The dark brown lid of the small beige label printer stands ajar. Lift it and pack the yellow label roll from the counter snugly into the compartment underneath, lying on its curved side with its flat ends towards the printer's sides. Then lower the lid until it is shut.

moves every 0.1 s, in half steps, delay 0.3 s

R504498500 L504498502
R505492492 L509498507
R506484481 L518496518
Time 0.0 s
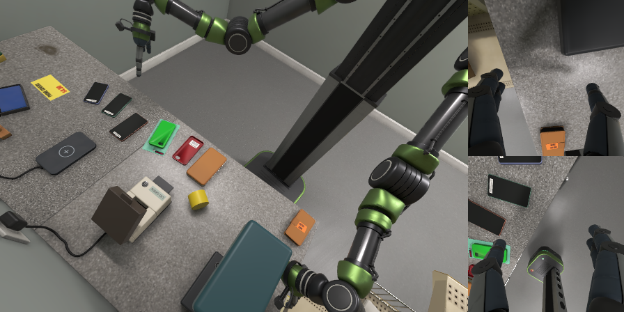C557 R434652446489599500498500600126t500425646i512574647m488574647e525613456 L566680257491600498435496575126t500575645i512426647m488426647e631608315

R510470457498498502500 L535496534498498502500
R517454433496496504500 L553494554496496504500
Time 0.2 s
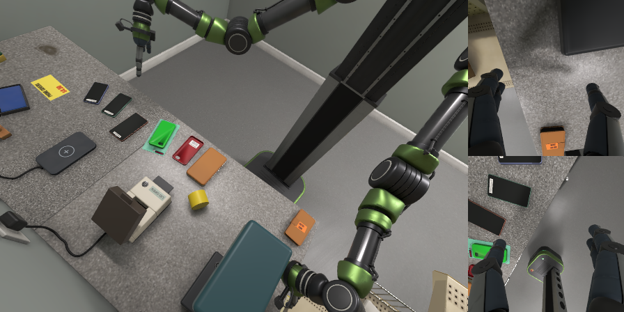C557 R434652446489599500498500600126t500425646i512574647m488574647e525613456 L566680258491600498435496575126t500575645i512426647m488426647e631608315

R523440410495496506500 L567484571494494503500
R527428394493496505500 L576470582491494505500
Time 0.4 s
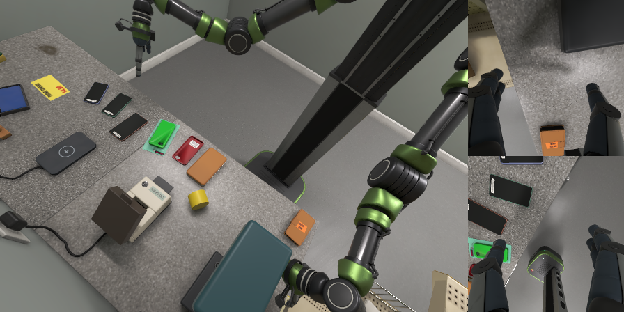C557 R434650443489599500498500600126t500425646i512574647m488574647e525613455 L567680259491600498434496575126t500575645i512426647m488426647e633612318

R530420382493494505500 L572446582487492507500
R530418378493494505500 L563420575483488508500
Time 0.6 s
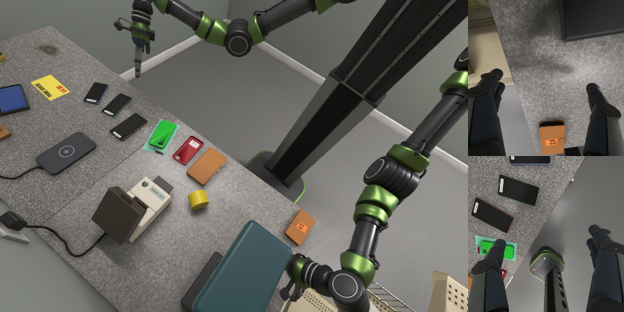C557 R435646437488599498496501600126t500425646i512574647m488574647e525614452 L572679264490599496433497574126t500575645i512426647m488426647e639620325

R531416376493494505500 L544396559481486510500
R531416376493494505500 L526380543479486510500
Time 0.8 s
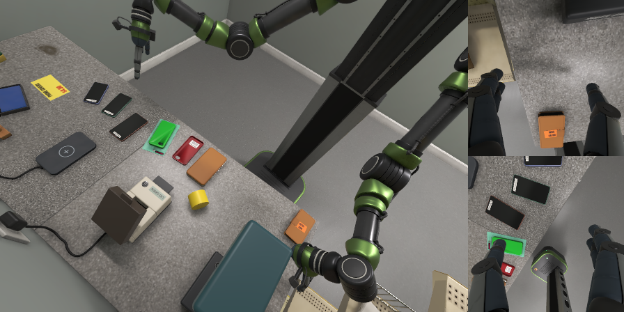C557 R437640428486599496495503600126t500425646i512574647m488574647e526615449 L578676271489599492432498573126t500575645i512426647m488426647e645628334

R531416376493494505500 L511370527479486510500
R532418377493494505500 L504366519479486512500
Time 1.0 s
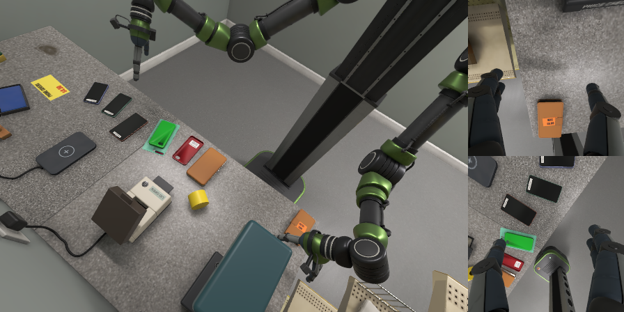C557 R440634418485599495493504600126t500425646i512574647m488574647e526614445 L582668276486598487429500571126t500575645i512426647m488426647e650632341

R532418377493494505500 L500364516479486512500
R532418377493494505500 L500364516479486514500
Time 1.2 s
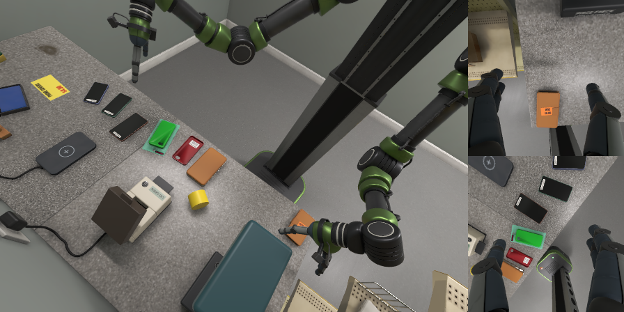C557 R442627408483598493492506599126t500425646i512574647m488574647e525614441 L583658279484597480427502568126t500575645i512426647m488426647e651634344

R533414377491494505500 L500364516478486514500
R533416377491494505500 L500364516478486514500
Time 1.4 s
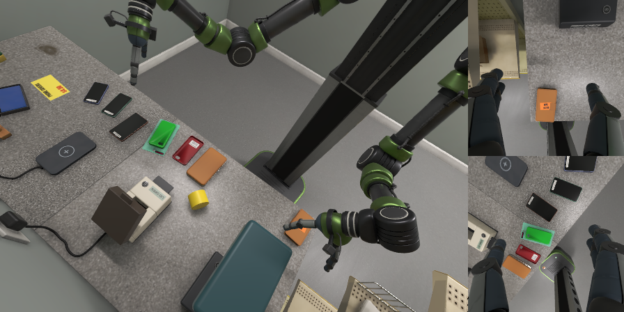C557 R444621398482598491490507599126t500425646i512574647m488574647e525612436 L582647280482595474424504565126t500575645i512426647m488426647e651634345

R533416377491494505500 L500364516478486514500
R533418377491496505500 L500364516478486514500
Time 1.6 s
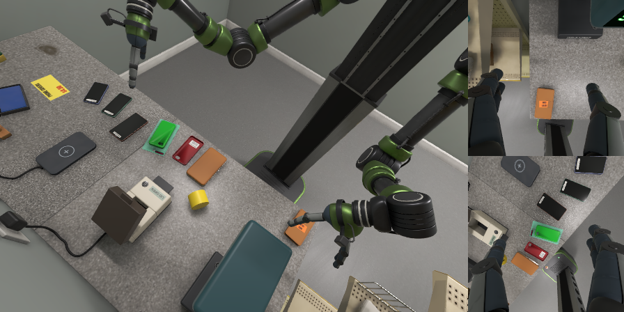C557 R446615389481598489488509599126t500425646i512574647m488574647e524610431 L582637281480592467421505562126t500575645i512426647m488426647e650634345

R533418377491496505500 L501372514480486514500
R534418377491496505500 L501382512482488514500
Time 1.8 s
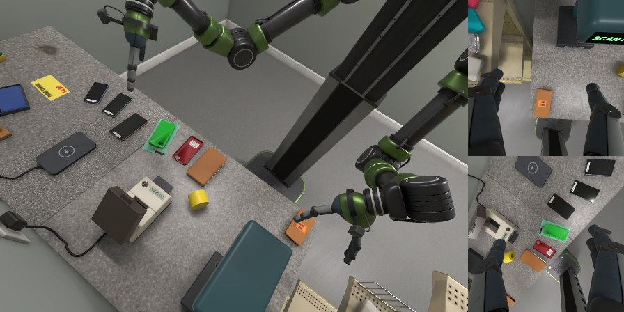C557 R448608379480597486487511598126t500425646i512574647m488574647e523607426 L582626282478589461419505558126t500575645i512426647m488426647e649633344

R534416377491494507500 L501404510485492513500
R534416379491494507500 L501428508489494509500
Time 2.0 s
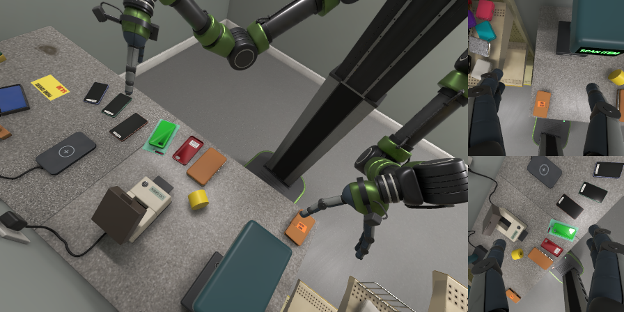C557 R450602369478596484486513598126t500425646i512574647m488574647e522604421 L582615283476586455416505555126t500575645i512426647m488426647e646632342

R534420385493494507500 L501452506491496505500
R531426395493496505500 L502474504496498504500
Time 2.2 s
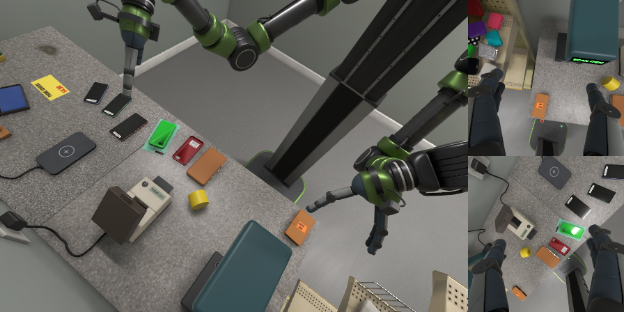C557 R453595359477596482484515598126t500425646i512574647m488574647e522600415 L581607283474583450415505552126t500575645i512426647m488426647e643630340

R527438412495496506500
R521454436496498504500
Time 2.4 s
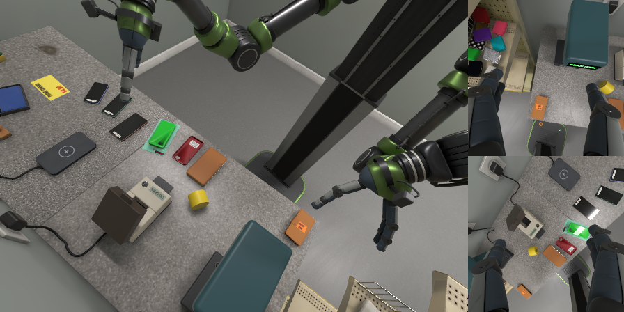C557 R455589349476595480482516597126t500425646i512574647m488574647e522596410 L581602284473581448414504551126t500575645i512426647m488426647e642629339

R514470459
hold
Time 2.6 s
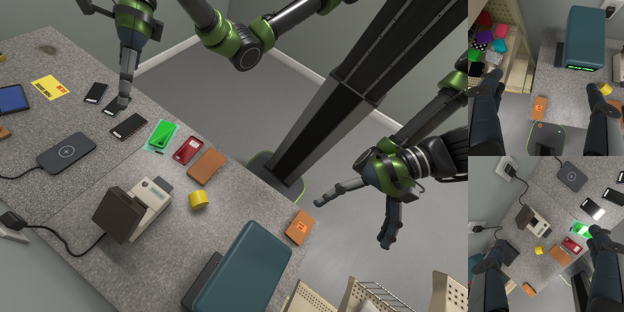C557 R457584341475594478481517597126t500425646i512574647m488574647e522592405 L581601284473580447414504550126t500575645i512426647m488426647e641629339

hold
hold
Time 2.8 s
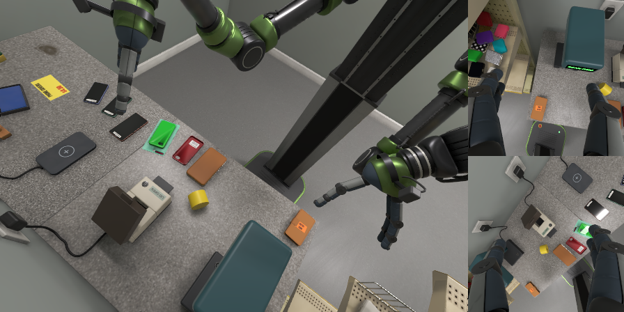C557 R458581337474594477480518596126t500425646i512574647m488574647e522590403 L581601284473580447414504550126t500575645i512426647m488426647e641629338

hold
hold
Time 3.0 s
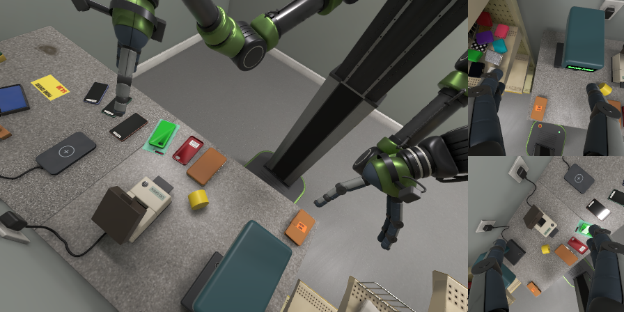C557 R459580336474594477480518596126t500425646i512574647m488574647e522589402 L581601284473580447414504550126t500575645i512426647m488426647e641629338

hold
R504498502
R506496503 L506498503
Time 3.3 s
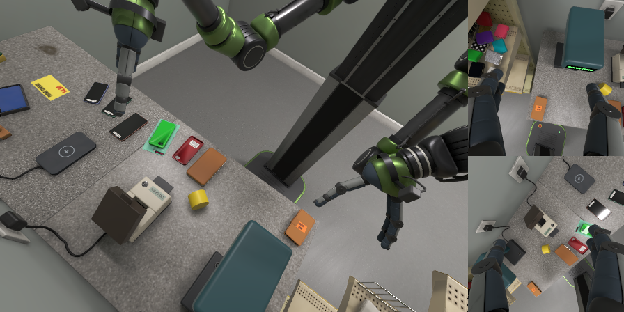C557 R459580336474594477480518596126t500425646i512574647m488574647e522589402 L581601284473580447414504551126t500575645i512426647m488426647e641629338

hold
R506496503
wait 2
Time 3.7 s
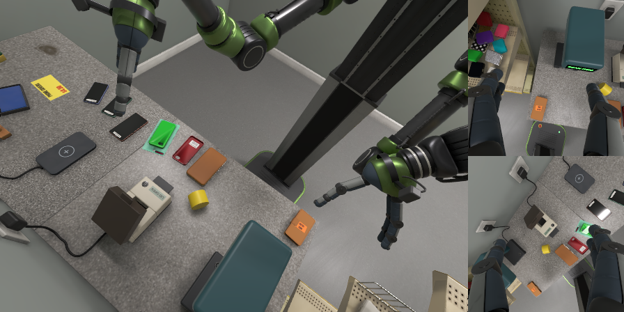C557 R459580336474594477480518596126t500425646i512574647m488574647e522589402 L582601284473580447414504550126t500575645i512426647m488426647e642629338

hold
R504500502 L502500500
R502506502e500506500 L502506500e498506498
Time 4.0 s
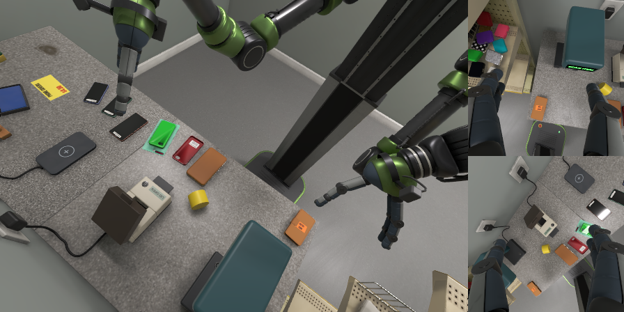C557 R459580336474594477480518596126t500425646i512574647m488574647e522589402 L582601284473580447414504551126t500575645i512426647m488426647e642629339

R502516502e500516500 L504516500e498516498
R502528500e498528498 L504528502e498528498
R502538500e498538498 L502540502e498540498
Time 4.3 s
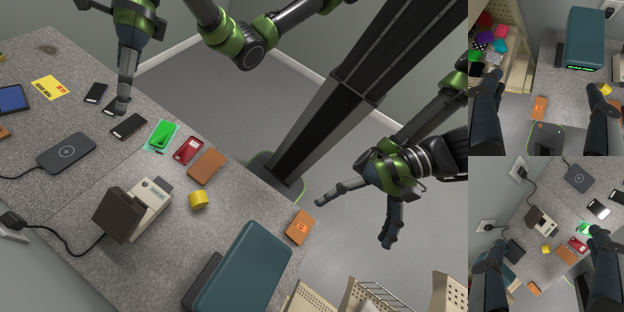C557 R459580336474594477480518596126t500425646i512574647m488574647e522590402 L582601284473580447414504551126t500575645i512426647m488426647e642629339

R504548500e500548498 L502550502e498550498
R504558502e500558500 L502560500e500556500
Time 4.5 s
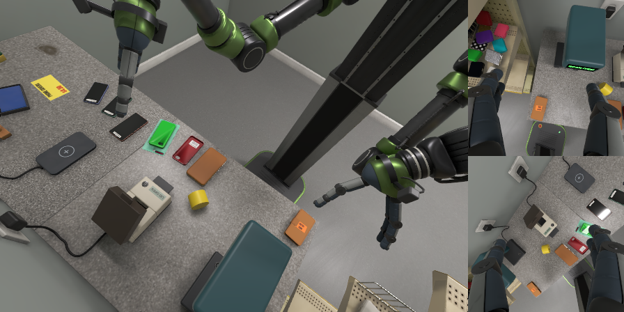C557 R459582336474594477480518596126t500425646i512574647m488574647e522592402 L582603284473580447414504551126t500575645i512426647m488426647e642631339

R504568502e502564502 L502568500e504562504
R502568502e502564502 L504568500e504562504
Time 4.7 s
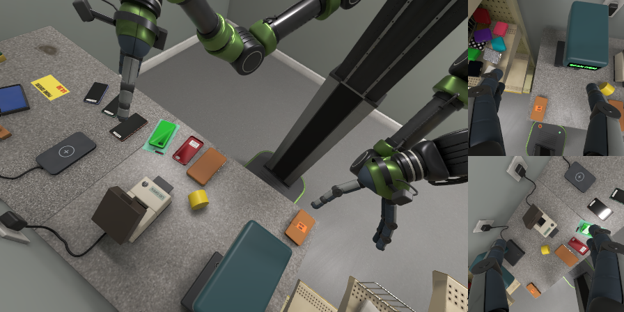C557 R459586336474594477480518596126t500425646i512574647m488574647e522595402 L582607284473580447414504551126t500575645i512426647m488426647e642635339

R502564502e502562500 L504566502e504562504
R502558500e500558500 L504560502e500558500
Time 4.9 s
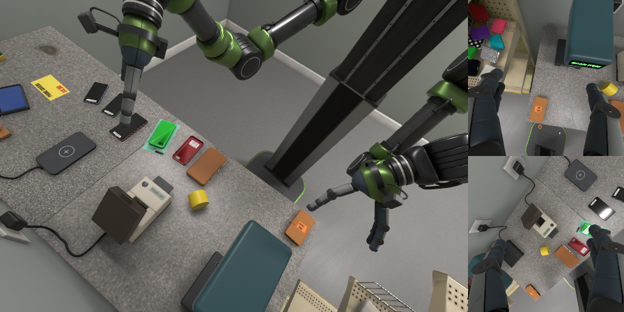C557 R459591336474594477480518596126t500425646i512574647m488574647e523601402 L582612284473580447414504551126t500575645i512426647m488426647e642640339

R504556500e500556498 L502558502e498558500
R504556500e500556498 L502556500e498556498
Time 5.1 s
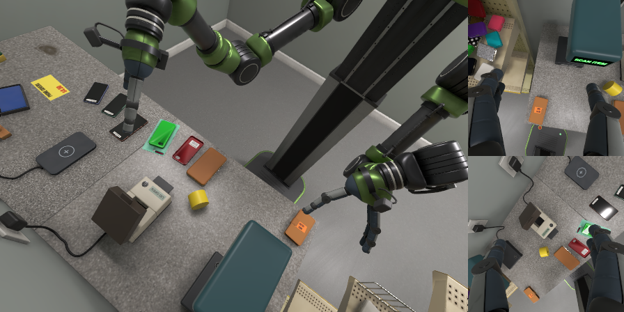C557 R459597336474594477480518596126t500425646i512574647m488574647e523606402 L582617284473580447414504551126t500575645i512426647m488426647e643645339

R504554500e500554498 L502554500e496556498
R502556502e500556500 L502556500e498556498
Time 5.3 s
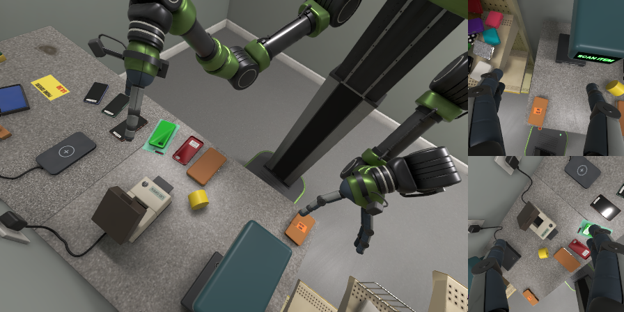C557 R459601336474594477480518596126t500425646i512574647m488574647e523611402 L582622284473580447414504551126t500575645i512426647m488426647e643649340

R502554502e498554500 L502554502e498556498
R502556502e500556500 L502556502e498556500
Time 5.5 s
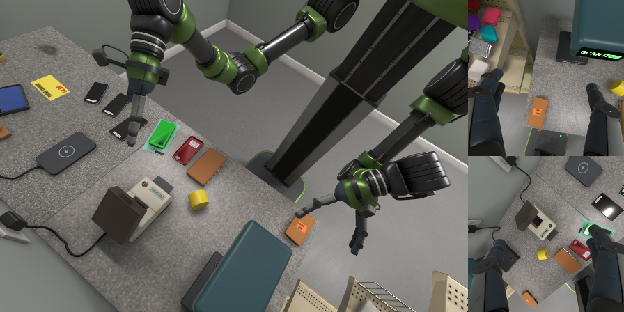C557 R459606336474594477480518596126t500425646i512574647m488574647e523615402 L582627284473580447414504551126t500575645i512426647m488426647e643654340

R502554502e500554500 L502556502e498556498
R504556502e500556500 L502558500e500556500
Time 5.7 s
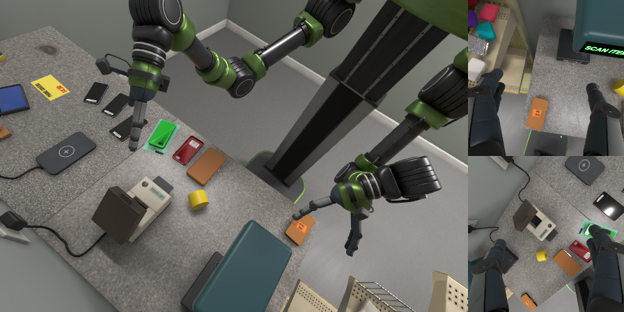C557 R459611336474594477480518596126t500425646i512574647m488574647e523620402 L582631284473580447414504551126t500575645i512426647m488426647e643659339

R504554500e500554500 L502556500e498556498
R504556500e500556500 L504556500e500556500
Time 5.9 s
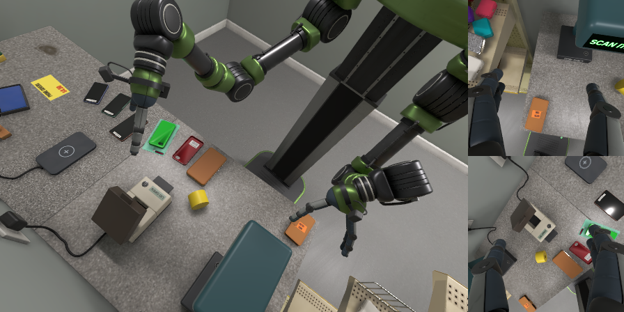C557 R459616336474594477480518596126t500425646i512574647m488574647e523624402 L582637284473580447414504551126t500575645i512426647m488426647e643663340

R502554500e500554498 L504554502e498554498
R502554502e500554500 L504556502e498556500
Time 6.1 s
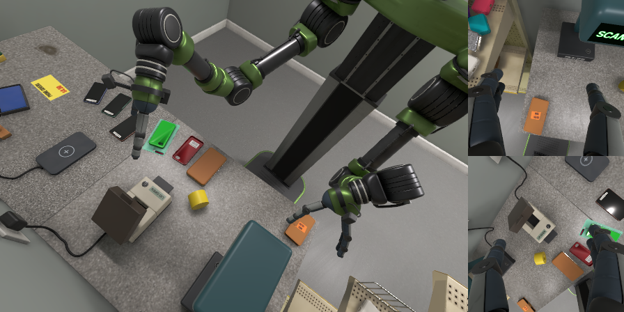C557 R459620336474594477480518596126t500425646i512574647m488574647e523629402 L582641284473580447414504551126t500575645i512426647m488426647e643668340

R502554502e500554500 L502556502e498556498
R502554502e500556500 L502556500e498556498
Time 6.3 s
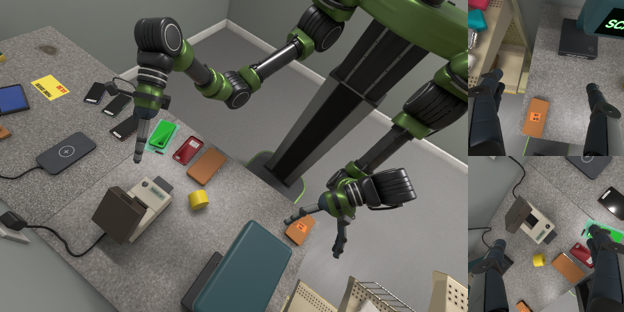C557 R459624336474594477480518596126t500425646i512574647m488574647e523633402 L582645284473580447414504551126t500575645i512426647m488426647e643672340

R502554500e500556498 L502554500e498556498
R502556500e500556500 L502556500e498556498
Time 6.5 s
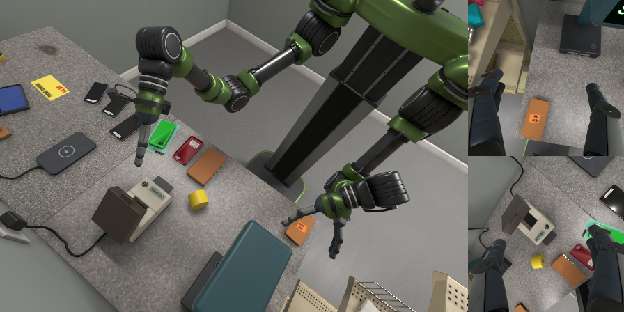C557 R459629336474594477480518596126t500425646i512574647m488574647e523638402 L582650284473580447414504551126t500575645i512426647m488426647e643677340

R504556500e500556500 L502556502e498556498
R504554502e500556500 L502554502e498556498
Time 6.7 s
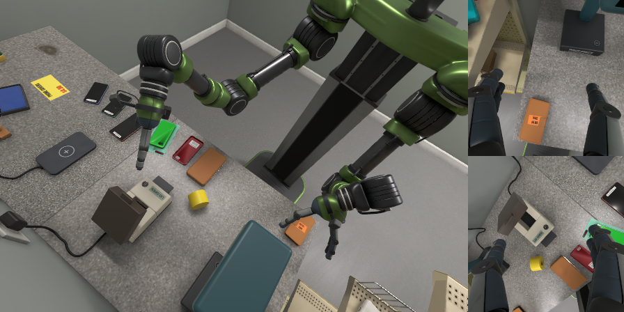C557 R459633336474594477480518596126t500425646i512574647m488574647e523642402 L582654284473580447414504551126t500575645i512426647m488426647e643681340

R504552502e500554500 L502554502e498556498
R502554502e500554500 L502554500e498556498
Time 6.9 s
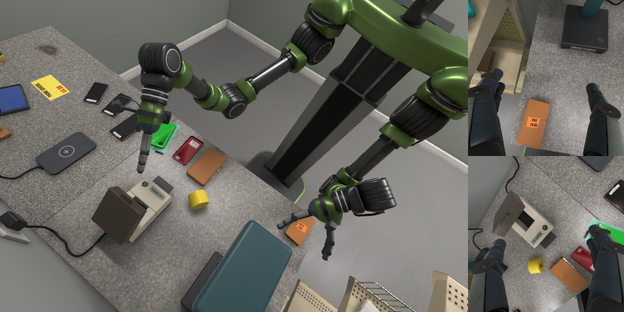C557 R459638336474594477480518596126t500425646i512574647m488574647e523647402 L582659284473580447414504551126t500575645i512426647m488426647e643686340

R502552500e498554498 L502554500e498554498
R502548500e498550498 L502548500e495552493
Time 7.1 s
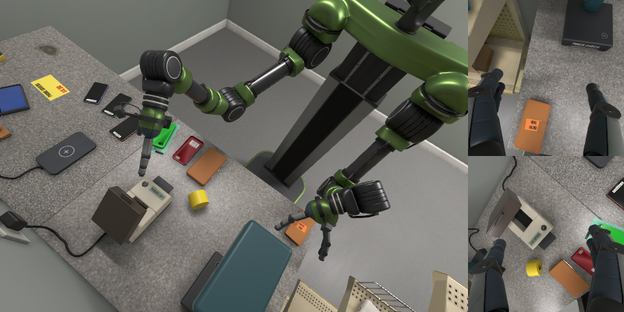C557 R459642336474594477480518596126t500425646i512574647m488574647e523651402 L582663284473580447414504551126t500575645i512426647m488426647e642690339

R502538500e496544498 L502540500e491546491
R502528500e496532498 L502528502e493534491
